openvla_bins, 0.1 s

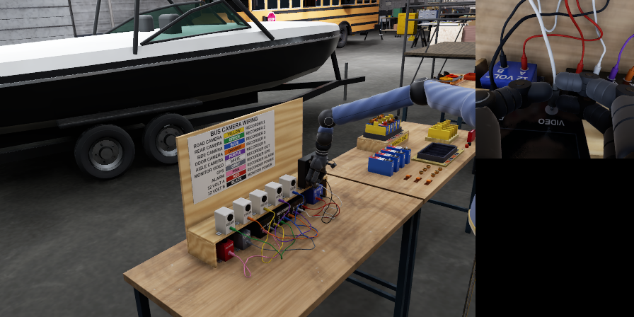R 396 135 2065, -8 89 45, -65 30 -70, 3, tips 0 -14 159, 15 9 159, -15 12 161. Base. Camera 1012, -5 -94 -35

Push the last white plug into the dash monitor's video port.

127 127 130 128 128 128 0 128 128 128 128 128 128 128 128 128 128 128 128
